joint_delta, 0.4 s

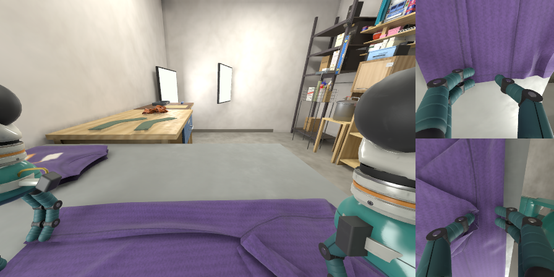R joints 70 61 -81 128 83 -78 -100, 271 -175 35, -20 0 -98, -98 -2 20, 36, tips 0 -27 145, 12 26 147, -12 26 146. L joints 50 72 -56 110 -97 86 -133, 360 318 31, -17 0 -99, -99 0 17, 36, tips 0 27 146, 12 -26 147, -12 -26 147. Torso joints 485. Base. Head 0 20. Camera 201 0 282, 94 0 -34, 0 -100 0

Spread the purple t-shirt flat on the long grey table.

R491506495538483500531499t500500500i500500500m500500500 L480524503545498488521500t500500500i500500500m500500500 E500500
